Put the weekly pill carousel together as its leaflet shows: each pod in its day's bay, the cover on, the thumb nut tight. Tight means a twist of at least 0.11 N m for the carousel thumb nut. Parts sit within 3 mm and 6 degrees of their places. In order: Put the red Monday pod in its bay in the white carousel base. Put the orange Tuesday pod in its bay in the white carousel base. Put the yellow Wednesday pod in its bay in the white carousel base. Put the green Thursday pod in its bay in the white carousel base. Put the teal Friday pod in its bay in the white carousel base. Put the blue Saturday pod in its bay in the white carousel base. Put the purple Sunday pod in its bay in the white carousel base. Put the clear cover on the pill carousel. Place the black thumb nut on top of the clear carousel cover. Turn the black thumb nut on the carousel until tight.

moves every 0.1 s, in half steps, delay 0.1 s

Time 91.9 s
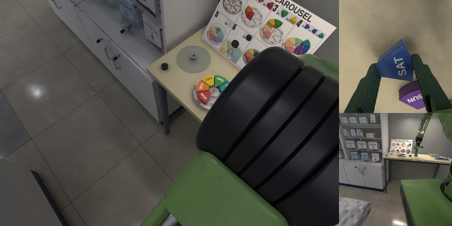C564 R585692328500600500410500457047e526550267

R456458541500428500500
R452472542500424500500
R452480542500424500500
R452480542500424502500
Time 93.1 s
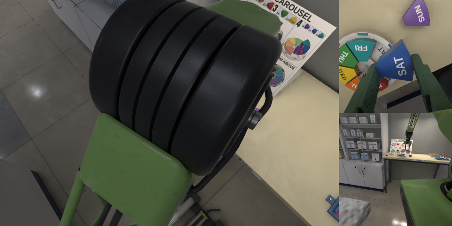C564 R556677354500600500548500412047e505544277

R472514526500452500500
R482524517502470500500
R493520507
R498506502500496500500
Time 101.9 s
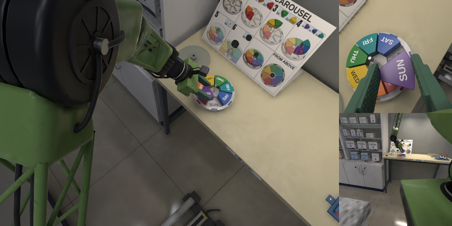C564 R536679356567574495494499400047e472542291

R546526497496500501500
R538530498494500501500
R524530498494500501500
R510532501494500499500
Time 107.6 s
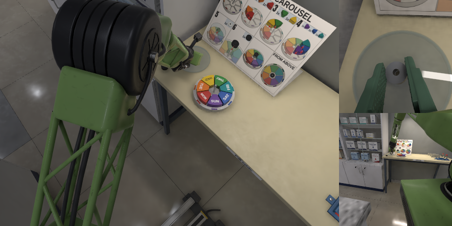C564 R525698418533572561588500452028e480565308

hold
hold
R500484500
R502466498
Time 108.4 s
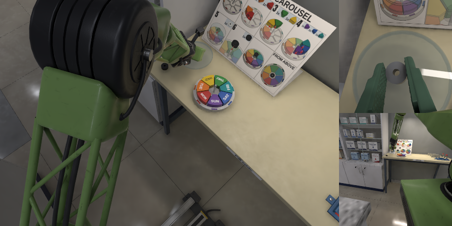C564 R527686412534572561588499452028e480557302

R533466392
R532470390498500498500
R534474390
R533478392500500502500
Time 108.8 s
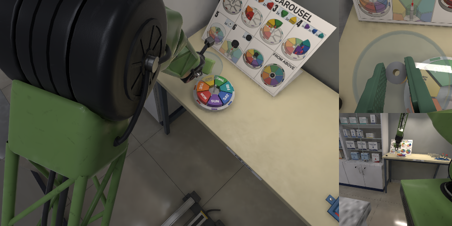C564 R534678390535572560588497452028e483543288

R529486397501500504500
R527496407501500504500
R519512437
R511522464500500502500
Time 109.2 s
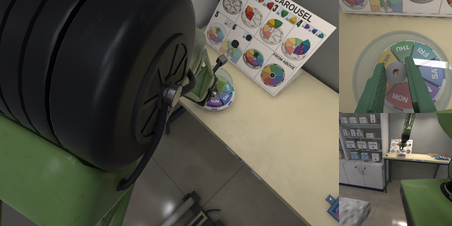C564 R540676368534572561588499452028e489533275

R504520485
hold
hold
hold
hold
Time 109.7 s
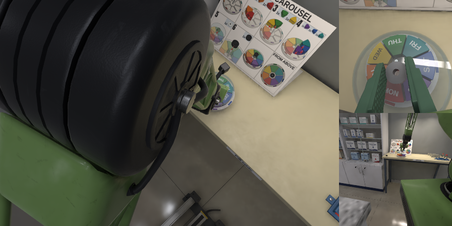C564 R541679366533572561588500452028e491534275

R503500504
R505502507
R505504509498500502500
R504502512
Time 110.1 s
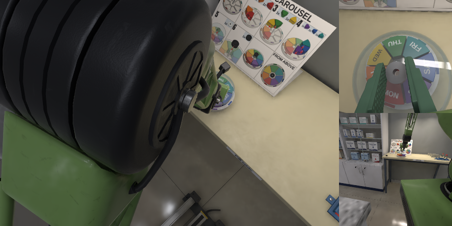C564 R541679367533572561588500452028e491535275

R506500511498500500500
R505502509498500500500
R505504509498500500500
R505502509498500500500
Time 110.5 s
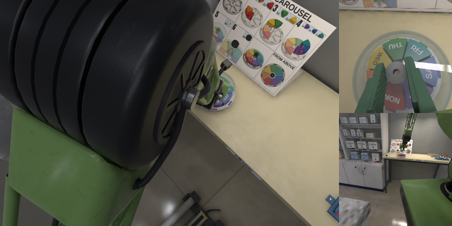C564 R543680369533574559588500452028e492536276

R503502510498500502500
R503502510498500502500
R505506507496500503500
R503510506494500503500
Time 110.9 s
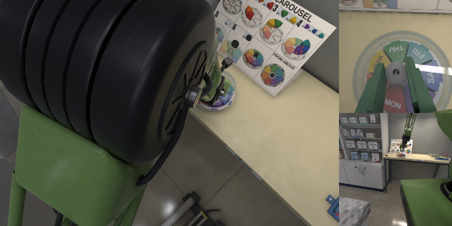C564 R543680371532575558588500452028e492537277

R503510506494500503500
R501510504
R500510500498500500500
R500510500498500500500
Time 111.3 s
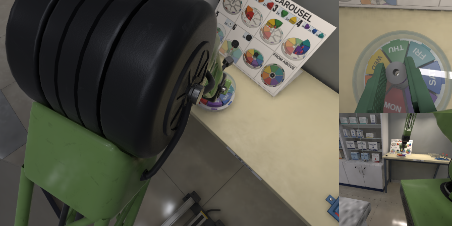C564 R544683372530577556588500452028e493539279

R500512500
R502514500
R502512502
R502510502500500500500
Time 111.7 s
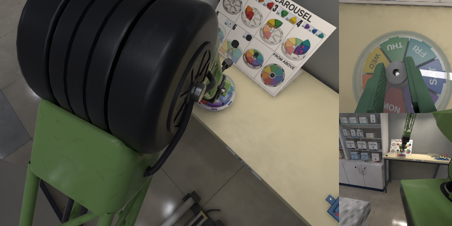C564 R544685372530578555588500452028e494540280

R500508502
R500506500502500500500
R500504500504500497500
R502504500504500497500
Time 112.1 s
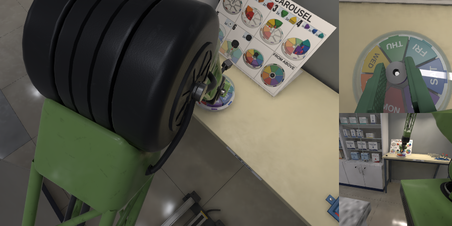C564 R544686372530577556588500452028e494541281

R500502500508500497500
R502502502509500495500
R502506502
R500508502504500497500
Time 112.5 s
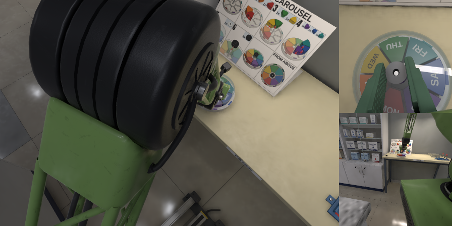C564 R544687372533574559588500452028e494542282

R500512502
R500512502
R502510502502500500500
R502508502
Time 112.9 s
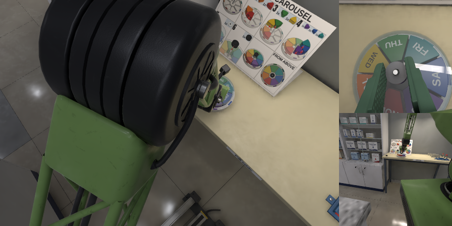C564 R544690372533573560588500452028e495544283

hold
hold
R500500500500500500500
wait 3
R500500500500500500515
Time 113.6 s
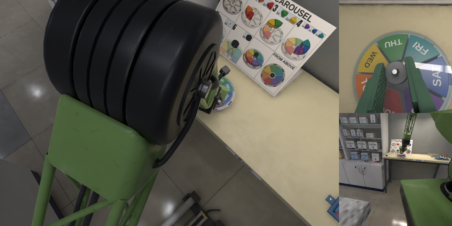C564 R544690372533572561588500452028e495544283

R500500500500500500512
hold
hold
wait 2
R500482500
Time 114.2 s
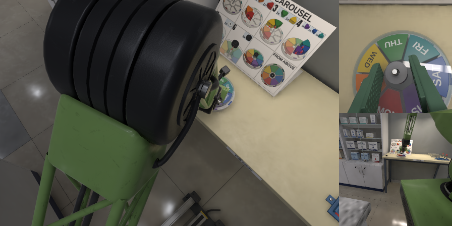C564 R544690372533572561588500452040e495544283

R498464502498498498500
R483446511489488496500
R467448521478476491500
R448466532468462487500
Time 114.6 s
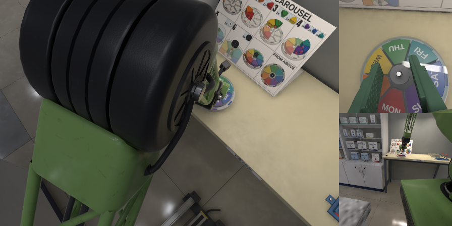C564 R543683373532573560589498455040e493539280

R437490540461452485500
R437508540464450487500
R442510535468452489500
R441512535470450490500
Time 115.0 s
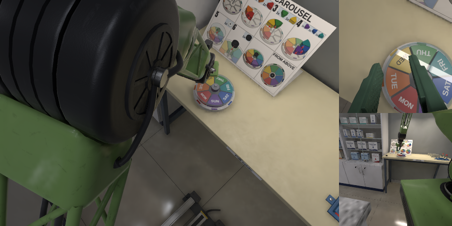C564 R529680381521585547598479493040e484538283

R433514540466444491500
R428514543464436489506
R424516544464432491500
R424516544465432493500
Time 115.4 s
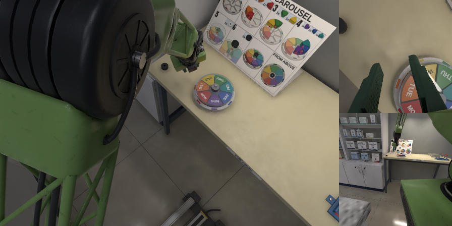C564 R517682388512593534591476534041e479543290

R426514543467432497500
R428518543467432499500
R431524541470434500500
R437530538476442502500
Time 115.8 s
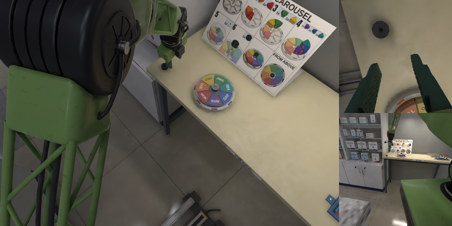C564 R501685397504599513561487578046e472553301

R459536524484460502500
R477534511492478503500
R493520505496492503500
R498506502
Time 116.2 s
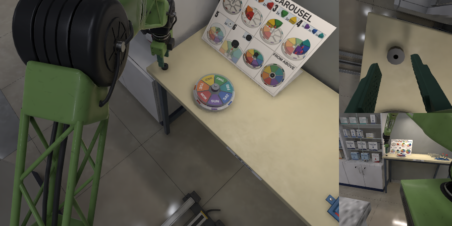C564 R491693403500600501533499594046e468563310

hold
hold
R504516497500498500500
R506534497500496498500
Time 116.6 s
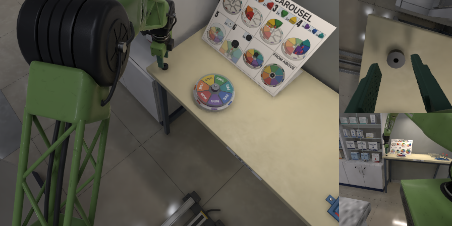C564 R491694403500600500532500595046e468564311

R506542499
R502536500500498500500
R502526498
R500516500500500500460
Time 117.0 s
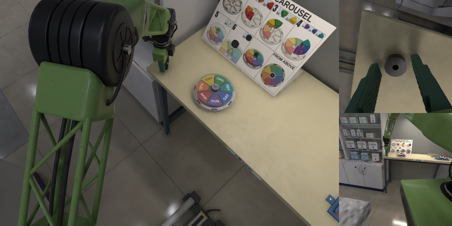C564 R492702403500600500530500595046e469569314

R500504500502500500460
R500502500500500500460
R500500498500500500465
R500500500
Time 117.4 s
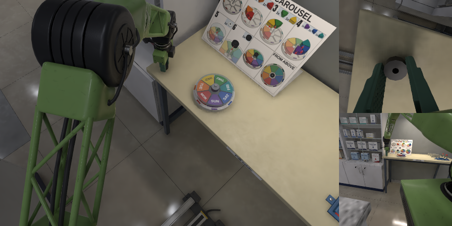C564 R492703403500600500530500595030e469569314

hold
hold
hold
hold
R502480498500498500500
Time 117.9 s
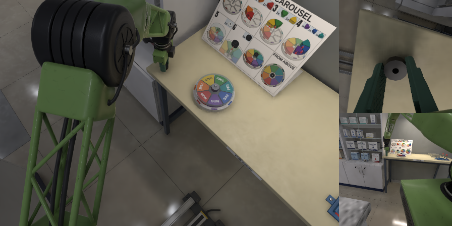C564 R492703403500600500530500595030e469569314

R509460493500494500500
R535442475500478500500
R562444456498460500500
R581450444498446500500
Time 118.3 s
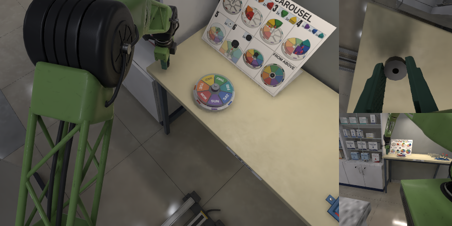C564 R497694399500600500519500598030e473561308

R590460438498440500500
R593466434498440500500
R595468433498440500500
R593470434500438500500
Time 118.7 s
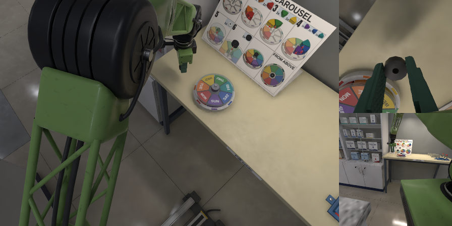C564 R516685386500600499476501597030e484553297

R594474436500438500500
R590480438500442500500
R581492446500448500500
R557510461500464500500
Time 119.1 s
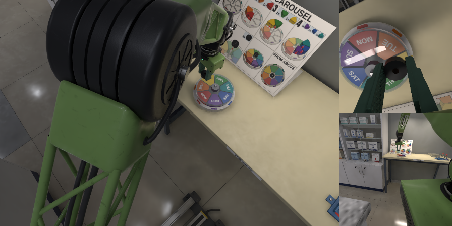C564 R535680372500600500437500577030e495549288

R531520477500480500500
R513518490500490498500
hold
hold
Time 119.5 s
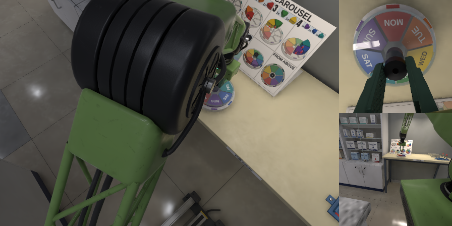C564 R542684368500600500426500568030e498549288

hold
R500506502
R500510502500502502500
R502514500
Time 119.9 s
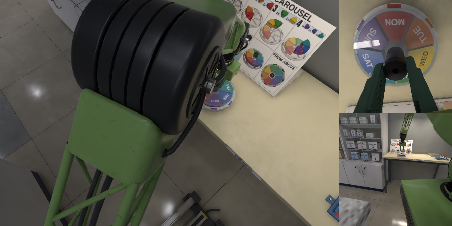C564 R542684368501600500426500568030e498550288

R502512500
R500512500
R498512500
hold
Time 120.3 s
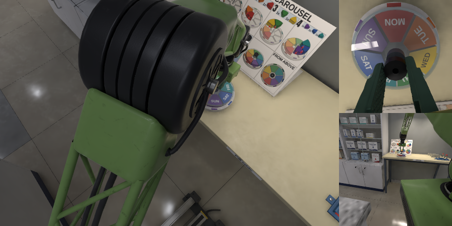C564 R542686368500600500427500568030e498551289

hold
R498500500
R498488500
R500484500
R500486500
